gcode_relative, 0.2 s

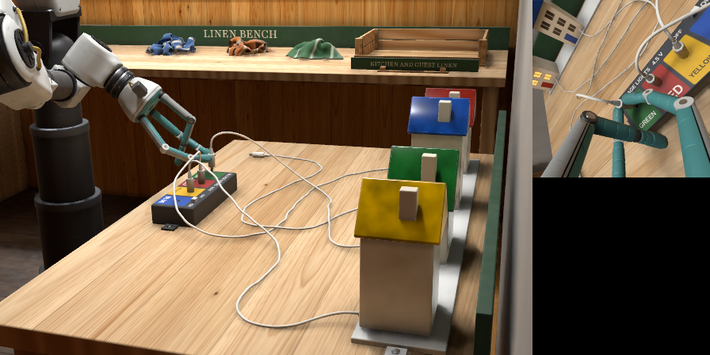R 361 -91 76, 77 4 -64, -64 -4 -77, 36, tips 0 53 154, 10 2 196, -10 1 196. Base. Camera 773 -1352 446, -22 93 -30, 97 22 -3

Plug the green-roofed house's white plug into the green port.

G91 G1 X-0.7 Y0.3 Z-7.0 A-0.2 B-0.9 C0.0 S21.1
